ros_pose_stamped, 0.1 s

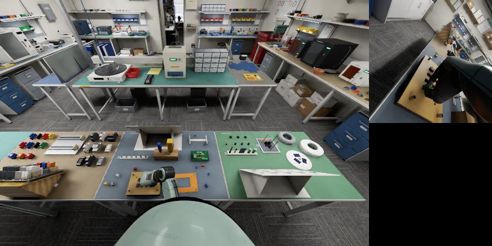R 402 228 68, 17 5 -98, 2 100 5, 1, tips 19 42 148, 22 70 149, 8 54 76, -14 51 67. Base. Head 0 45. Camera 111 0 933, 71 0 -71, 0 -100 0
pose: {position: {x: 0.4020, y: 0.2278, z: 0.0675}, orientation: {x: 0.013, y: 0.996, z: 0.027, w: 0.085}}
gripper: {position: 0.0012}
thumb: {thumb_x: 0.0194, thumb_y: 0.0416, thumb_z: 0.1476}
index: {index_x: 0.0219, index_y: 0.0703, index_z: 0.1490}
middle: {middle_x: 0.0082, middle_y: 0.0536, middle_z: 0.0755}
ring: {ring_x: -0.0138, ring_y: 0.0512, ring_z: 0.0672}
base: {forward: 0.0000, left: 0.0000, turn_left: 0.000}
head: {pan: 0.001, tilt: 0.785}

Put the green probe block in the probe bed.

pose: {position: {x: 0.4013, y: 0.2279, z: 0.0623}, orientation: {x: 0.013, y: 0.996, z: 0.026, w: 0.084}}
gripper: {position: 0.0000}
thumb: {thumb_x: 0.0214, thumb_y: 0.0486, thumb_z: 0.1456}
index: {index_x: 0.0228, index_y: 0.0637, index_z: 0.1470}
middle: {middle_x: 0.0082, middle_y: 0.0536, middle_z: 0.0754}
ring: {ring_x: -0.0138, ring_y: 0.0522, ring_z: 0.0672}
head: {pan: 0.001, tilt: 0.787}
